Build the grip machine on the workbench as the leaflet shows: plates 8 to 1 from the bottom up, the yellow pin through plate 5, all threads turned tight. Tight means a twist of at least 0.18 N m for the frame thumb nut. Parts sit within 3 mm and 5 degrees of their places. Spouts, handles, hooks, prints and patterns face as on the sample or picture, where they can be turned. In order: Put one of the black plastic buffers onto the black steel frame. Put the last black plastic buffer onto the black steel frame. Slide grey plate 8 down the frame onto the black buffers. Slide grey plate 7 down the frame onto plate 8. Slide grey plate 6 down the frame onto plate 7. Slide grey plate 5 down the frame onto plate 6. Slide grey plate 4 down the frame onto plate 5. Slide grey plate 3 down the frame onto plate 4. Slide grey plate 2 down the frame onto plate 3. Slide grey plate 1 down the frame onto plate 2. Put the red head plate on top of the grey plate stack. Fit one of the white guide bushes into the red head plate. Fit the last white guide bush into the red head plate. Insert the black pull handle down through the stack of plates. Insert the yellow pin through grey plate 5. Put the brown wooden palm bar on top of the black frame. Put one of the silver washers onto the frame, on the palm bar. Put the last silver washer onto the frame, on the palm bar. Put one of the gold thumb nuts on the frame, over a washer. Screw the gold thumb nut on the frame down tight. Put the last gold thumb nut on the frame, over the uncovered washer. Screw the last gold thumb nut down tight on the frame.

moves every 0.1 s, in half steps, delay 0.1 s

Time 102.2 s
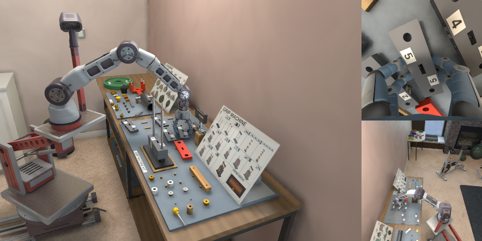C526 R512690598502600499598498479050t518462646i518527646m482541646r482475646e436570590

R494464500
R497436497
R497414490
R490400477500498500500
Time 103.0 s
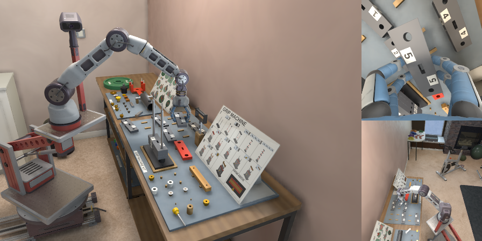C526 R507665591500600500598500482049t518461646i518527646m482540646r482474646e425555585

R469400441500492500500
R470402439499492502500
R469400441499492502500
R471402442500494500500
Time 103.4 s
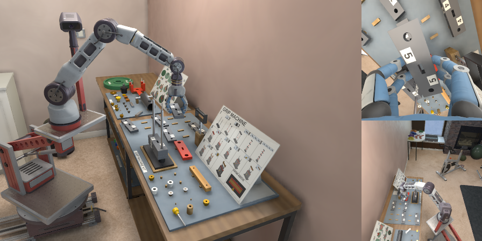C526 R499643577500600500599500489049t518461646i518527646m482539646r482474646e414544579

R471400442500494500500
R471402442500492500500
R469400441500492500500
R467402440500492500500
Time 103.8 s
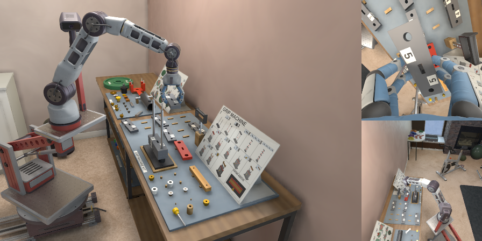C526 R493623565500600500600500494049t518461646i518526646m482539646r482474646e404536574

R468404438499492502500
R466412431499492502500
R463424424500492500500
R456446415500492500500
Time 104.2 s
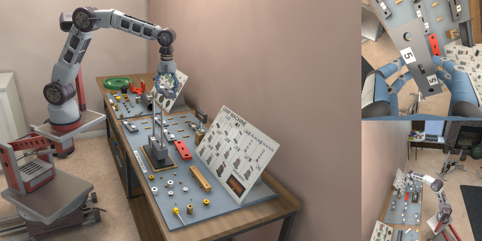C526 R486605551500600500600500500049t518461646i518526646m482539646r482474646e395531570

R456470415500494500500
R466500433500496500500
R481518461
R493518485499498502500
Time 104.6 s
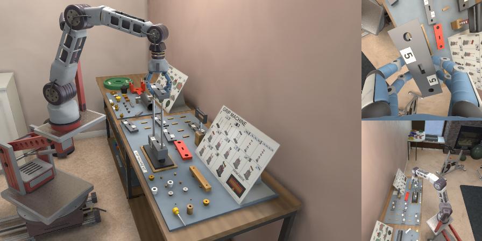C526 R478602536500600501600499504049t518461646i518526646m482539646r482474646e389528565

hold
hold
hold
R499504502498498499500
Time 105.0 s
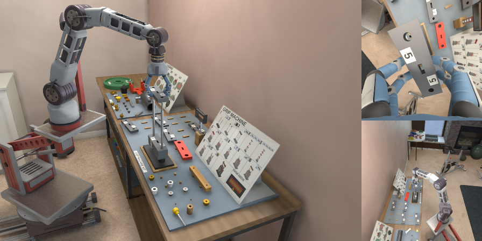C526 R478605534500600500600500505049t518461646i518526646m482539646r482474646e389529564

R499516502498494499500
R500528500
R500534500
R500538500
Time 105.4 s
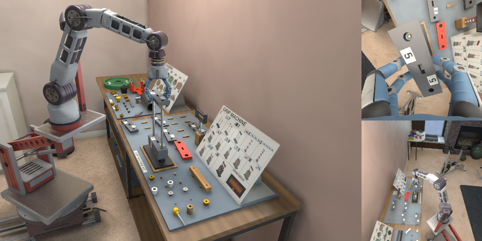C526 R478610534500600499600500507049t518461646i518526646m482539646r482474646e390529564

R500538500
R500540500
R497544501
R498556499
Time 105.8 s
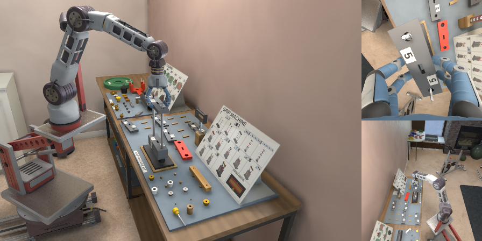C526 R478618534500600499600500507049t518462646i518526646m482539646r482474646e392530564

R500570500
R500580500
R499584502
R498586499
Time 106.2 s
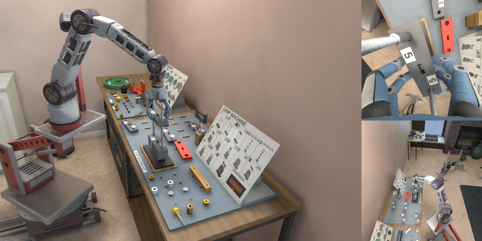C526 R478634534500600499600500507049t518462646i518526646m482539646r482474646e396533562

R500586500
R500586500
R500582500
R497568501
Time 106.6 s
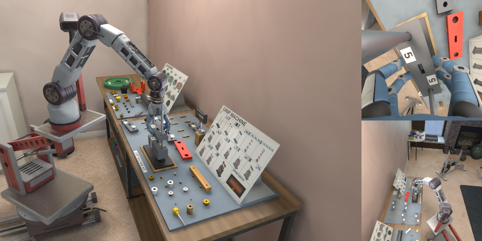C526 R478656534500600500600500507049t518462646i518526646m482539646r482474646e404538559

R498548499
R500530500
R500516500
R499504502
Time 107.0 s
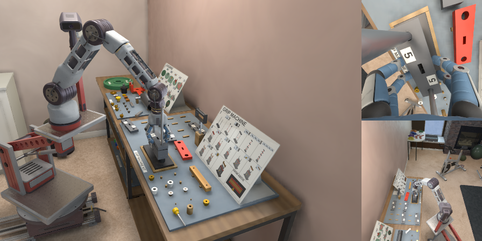C526 R478667534500600500600500507049t518462646i518526646m482539646r482474646e410543558

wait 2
R500500500t500519496i500470488m500470492r500530488
Rt500507499i500489497m500489498r500511497
Rt500499500i500500501m500500501r500500501
Ri500501500m500501500r500499500
hold
R498502499t500499500i500500499m500500499
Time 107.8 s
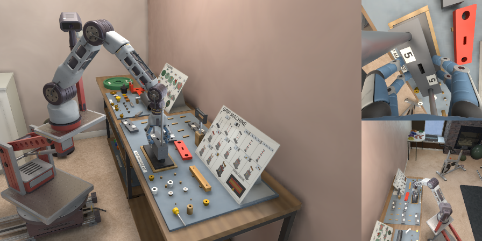C526 R478667534500600499600500507054t518459646i518529647m482541646r482471647e410543557

Rt500498500i500502500m500502500r500498500
Rt500494500i500508500m500506500r500492500
Rt500495500i500513499m500506500r500487499
Rt500498500i500512500m500503500r500488500
Rt500501500i500507500m500499500
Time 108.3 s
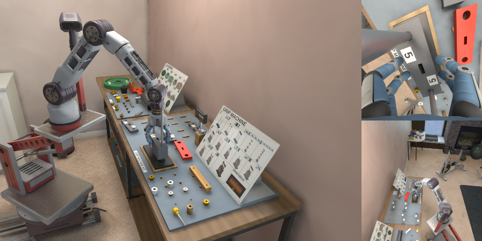C526 R478668534500600500600500507067t518454646i518537646m482546646r482463646e410543557

Rt500503500r500497500
Rm500497500
Rt500503500m500497500
hold
R500496500
R500480500
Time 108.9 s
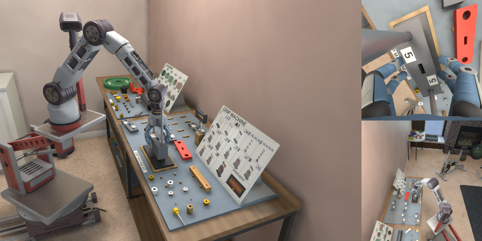C526 R478668534500600500600500507068t518458646i518542647m482543646r482458646e410543557

R506460502
R529444513
R556440526t500498500i500502500m500501500r500498500
R575440539t500496500i500504500m500503500r500496500
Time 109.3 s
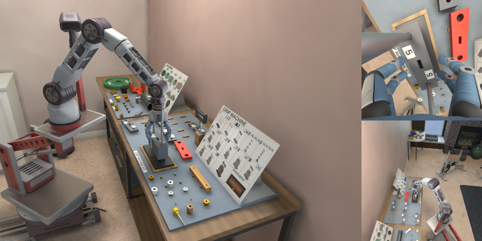C526 R480660535500600499600500507068t518458646i518542647m482543646r482458646e408541559

R578442547
R566434557
R553428563
R546426571501502498500
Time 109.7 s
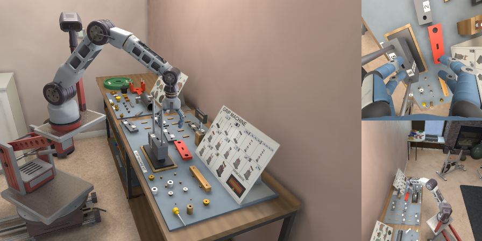C526 R495647545500600499600500507075t518455646i518545647m482545646r482455646e413544564

R548436576
R551450584502502501500
R556468588
R559484593500502500500
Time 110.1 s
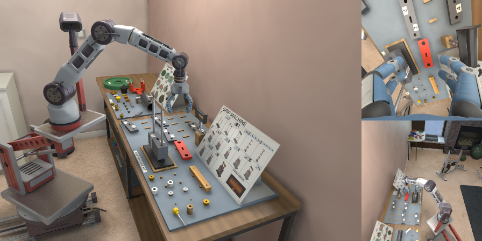C526 R505634561500600500600500506075t518454646i518545647m482545646r482454646e415545571

R560496596
R560502596
R559510593
R552534582501502498500
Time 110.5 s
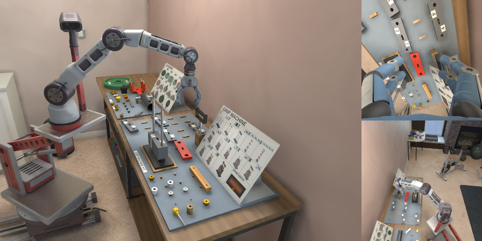C526 R518632580500600499600500505075t518454646i518545647m482545646r482454646e425554580

R546564571
R538586557500502500500
R532596551
R528600545501502498500
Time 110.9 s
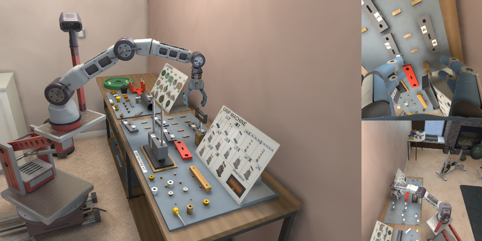C526 R527643596500600499600500504075t518454646i518545647m482545646r482454646e435568588

R527598542
R526598540
R522594536502502501500
R517578524
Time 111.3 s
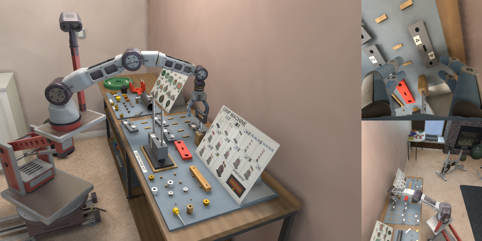C526 R533664605500600499600500503075t518454646i518545647m482545646r482454646e442583593

R509558510
R503530503
hold
hold
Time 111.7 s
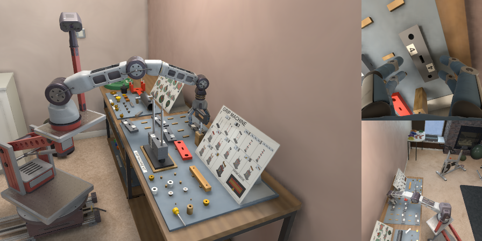C526 R536676608500600500600500502075t518454646i518545647m482545646r482454646e445592595

hold
R500514500
R500528500
R498540499
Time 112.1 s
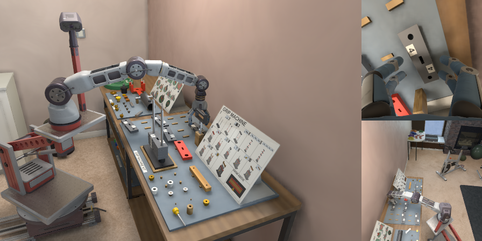C526 R536678608500600500600500502075t518454646i518545647m482545646r482454646e445593595

R498542499
R500540500
R500532500
R500524500
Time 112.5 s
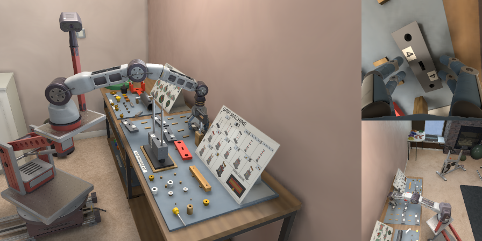C526 R535687608500600500600500502075t518454646i518545647m482545646r482454646e446596595

R500520500
R500514500
hold
hold
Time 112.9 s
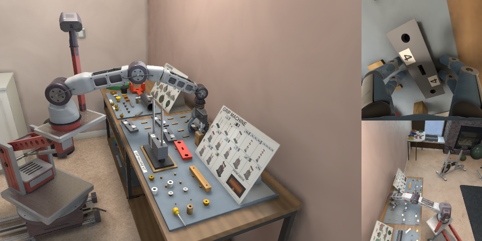C526 R535690608500600500600500502075t518454646i518545647m482545646r482454646e447599595

Rt500502500i500498500m500498500r500502500
Rt500506500i500495500m500494500r500505500
hold
Rt500505500i500495500m500499500r500505500
Rt501500500i500495500r500505500
Ri500495500r500505500
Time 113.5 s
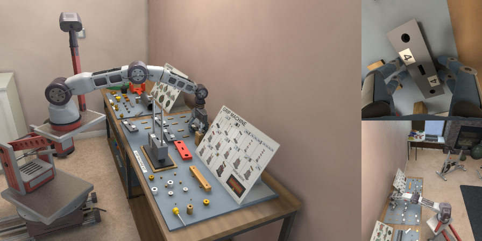C526 R535690608500600500600500502068t518458646i518541647m482543646r482458646e447599595

Rt500499500i500495500r500505500
Ri500495500r500505500
Ri500495500r500505500
Ri500495500r500505500
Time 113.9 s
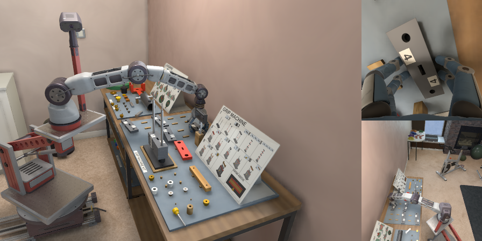C526 R535690608500600500600500502062t518457646i518536647m482544646r482464646e447599595

Ri500495500r500505500
Ri500495500r500505500
Ri500495500r500505500
Ri500495500r500505500
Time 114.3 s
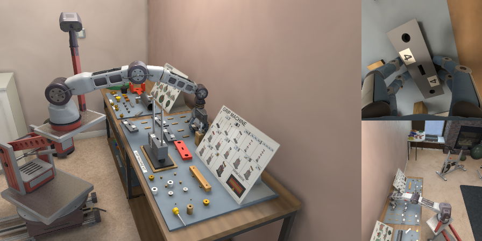C526 R535690608500600500600500502057t518457646i518530647m482544646r482470647e447599595

Ri500499500r500505500
Rt500506500i500492498m500492500r500507498
Rt500517498i500477493m500476497r500522493
Rt500527494i500464484m500461490r500535484
Rt500529493i500461482m500459488r500538482
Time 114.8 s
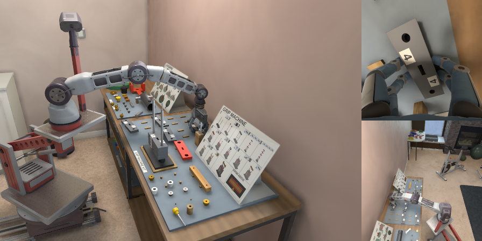C526 R535690608500600500600500502052t518459647i518527647m482542646r482473646e447599595

hold
hold
R500478500
R500458500
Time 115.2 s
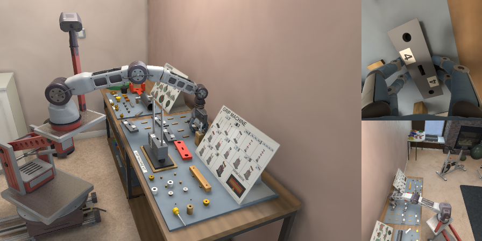C526 R535690608500600500600500502049t518461646i518526646m482539646r482474646e447599595

R498432499
R490410498
R468404490
R447408482
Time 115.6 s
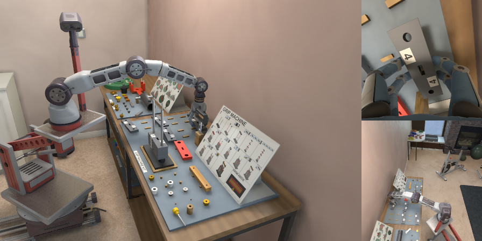C526 R534677608500600500600500502049t518461646i518526646m482539646r482474646e445592595

R431416474
R425416471500498500500
R423416473
R423416473
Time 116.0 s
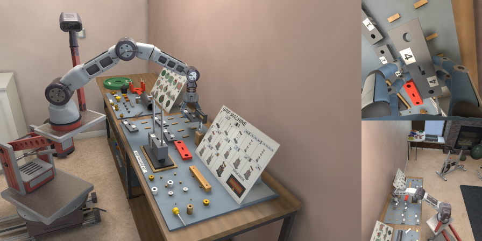C526 R519661602500600500600500503049t518461646i518526646m482539646r482474646e434567591

R423416473
R423416473
R423416473
R423416473
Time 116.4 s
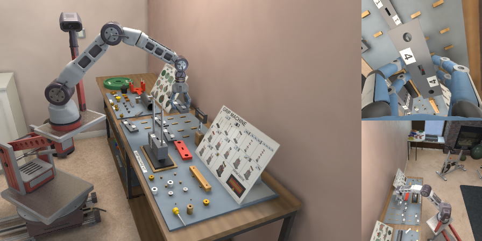C526 R503645597501600500600499503049t518461646i518526646m482539646r482474646e418548588

R423416473
R423418473
R423418473499498502500
R423418473
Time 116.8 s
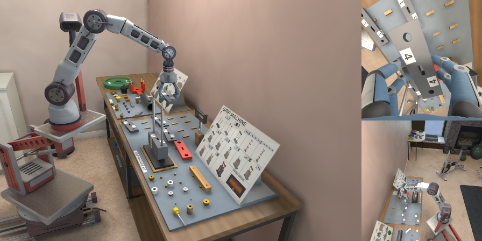C526 R487629591500600500600500503049t518461646i518526646m482539646r482474646e401534584

R423416473
R423416471
R428418464
R439424451
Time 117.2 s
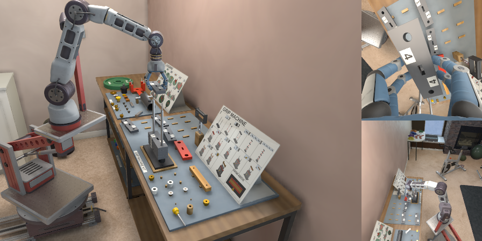C526 R470613585500600500600500504049t518461646i518526646m482539646r482474646e382525581

R465436429500498500500
R490450408
R514468396
R530480394
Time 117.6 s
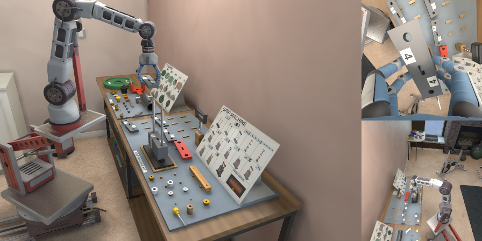C526 R464602569500600500600500505049t518461646i518526646m482539646r482474646e371521578

R540490395
R544492397
R545494399
R540498406
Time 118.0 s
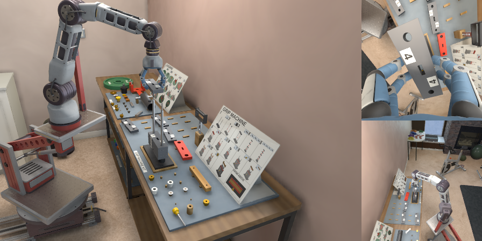C526 R472601547500600500600500505049t518461646i518526646m482539646r482474646e380524571

R528510433
R517520461
R508514486
hold
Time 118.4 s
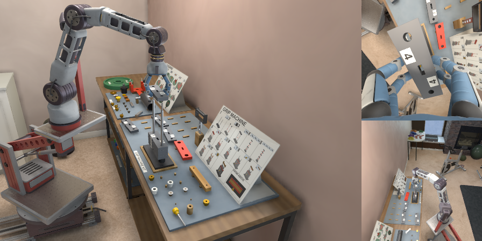C526 R478605535500600500600500505049t518461646i518526646m482539646r482474646e389528565

hold
hold
R499502502500496500500
R500514500500494500500
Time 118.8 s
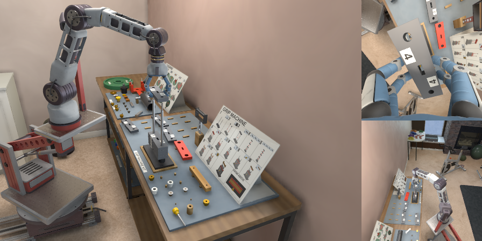C526 R478605535500600500600500505049t518461646i518526646m482539646r482474646e389529564

R500526500
R500532500500498500500
R499536502
R500538500
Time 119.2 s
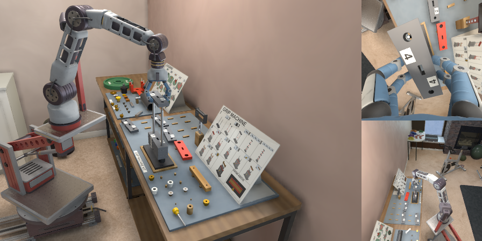C526 R478612535500600500600500508049t518461646i518526646m482539646r482474646e390529564

R498540499
R498540499
R499548502
R500560500
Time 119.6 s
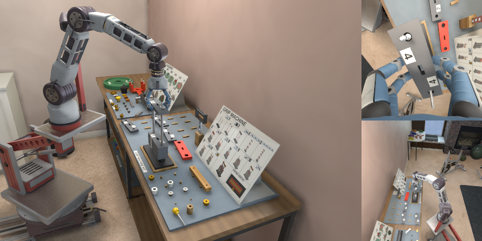C526 R478622535500600500600500508049t518462646i518526646m482539646r482474646e393530563

R500572500
R500580500
R500582500
R500582500
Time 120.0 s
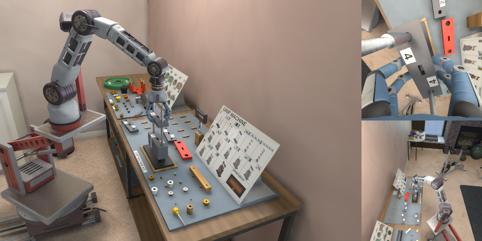C526 R478639535500600500600500508049t518462646i518526646m482539646r482474646e398533562

R498582499
R497578501
R500562500
R500544500
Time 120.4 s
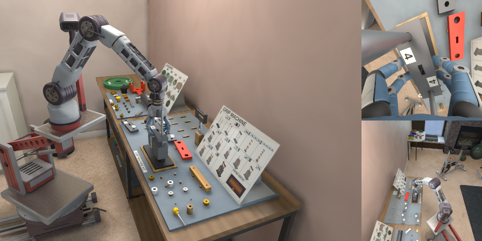C526 R478658535500600500600500508049t518462646i518526646m482539646r482474646e405539559

R500526500
R497514501
R500502500
R500496500
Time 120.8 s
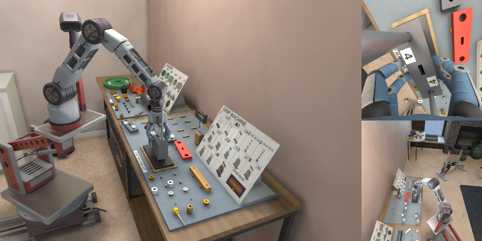C526 R478664535500600500600500508049t518462646i518526646m482539646r482474646e409542558

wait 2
R500502500t500514498i500479494m500480496r500520494
Rt500499500i500499500m500499500r500501500
Ri500501500m500501500r500499500
R497500501
Rt500500499m500501500
Rt500499500i500500499r500499500
R500502500t500495500i500504500m500504500r500495500
Rt500494501i500510500m500506500r500489500
